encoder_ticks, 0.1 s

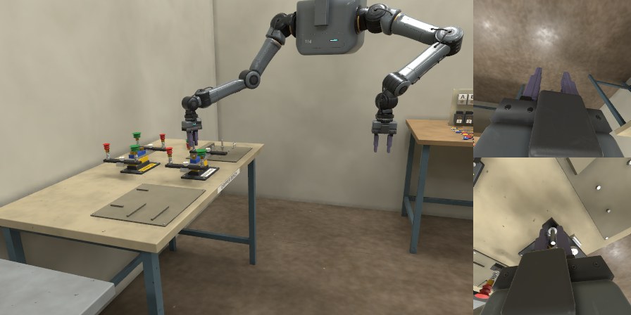R joints 27 16 24 47 -10 -79 86, 522 -511 109, 0 0 -100, -97 26 0, 21. L joints 38 69 -80 108 -54 -27 135, 301 371 137, 0 0 -100, 30 -96 0, 41. Torso joints 704. Base. Camera 1864 683 544, -79 -54 -28, -56 83 -3
2360,2230,2327,2588,1936,1150,3022,21,2475,2835,1133,3272,1430,1736,3584,41,704,0,0,2048

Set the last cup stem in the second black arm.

2338,2218,2345,2668,1925,1094,3019,28,2475,2836,1133,3272,1430,1736,3584,41,704,0,0,2048
